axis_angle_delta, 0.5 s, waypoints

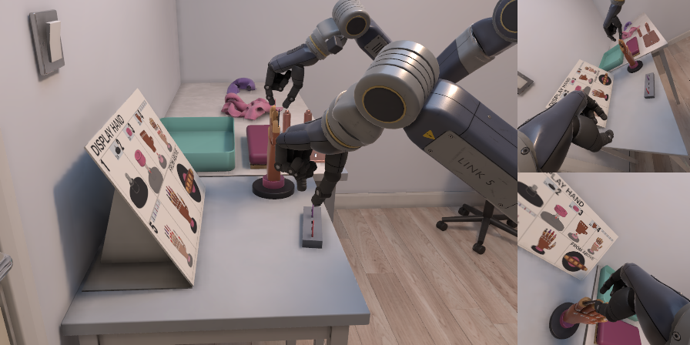R 567 -105 244, 19 -8 -98, 96 23 17, 7, tips 15 31 124, 15 63 125, 6 43 74, -10 40 66, -22 39 60. L 398 301 222, 15 -13 -98, -74 64 -20, 11, tips 15 -28 124, 15 -66 126, 6 -44 74, -10 -40 66, -21 -39 59. Base. Camera 273 883 494, 30 -87 -38, -94 -33 0

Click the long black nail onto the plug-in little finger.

right position: 0.0 -0.5 -0.1; rotation: 0.82 0.55 0.13 3.6; gripper: 0.6; thumb: 0.0 0.0 0.0; index: 0.0 0.0 0.0; middle: 0.0 0.0 0.0; ring: 0.0 0.0 0.0; little: 0.0 0.0 0.0
left position: 0.0 0.0 0.0; gripper: 1.1; thumb: 0.0 0.0 0.0; index: 0.0 0.0 0.0; middle: 0.0 0.0 -0.1; little: 0.0 0.0 0.0
base: 0.0 0.0 0.0
